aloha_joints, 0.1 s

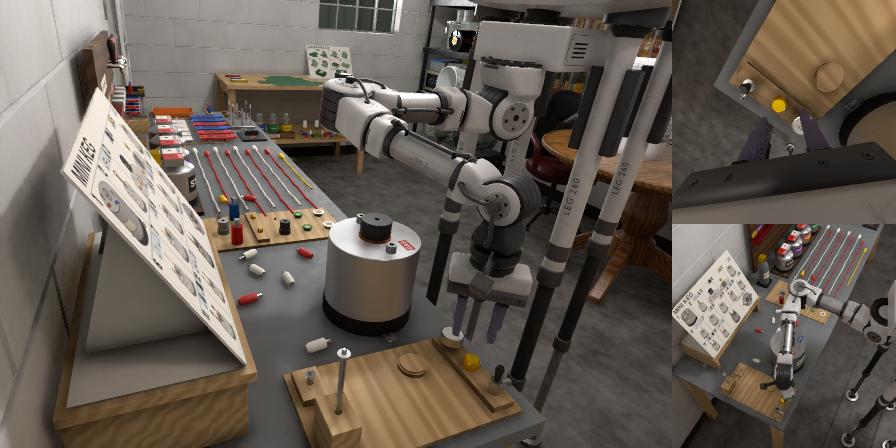R joints 23 92 -99 120 88 -81 59, 577 251 88, 0 0 -100, 61 -79 0, 42. Torso joints 657. Base. Camera 1104 533 518, -57 -70 -43, -80 60 7
[0.395, 1.613, -1.722, 2.086, 1.537, -1.416, 1.032, 0.38, 0.657, 0.000, 0.000, 0.000]

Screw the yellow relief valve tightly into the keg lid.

[0.385, 1.577, -1.764, 2.077, 1.479, -1.386, 1.000, 0.38, 0.657, 0.000, 0.000, 0.000]
